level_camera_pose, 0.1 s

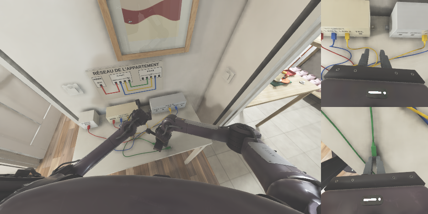R -13 723 236, -14 99 5, 36 1 93, 10. L -119 615 387, -11 85 52, 98 0 19, 30. Base. Head 5 52. Camera 740, 0 79 61, 100 0 0
R497681309486599505536501593010 L470654347489585552598500519030 B500500500 E500500

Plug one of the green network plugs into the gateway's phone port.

R497681309486599505536501593000
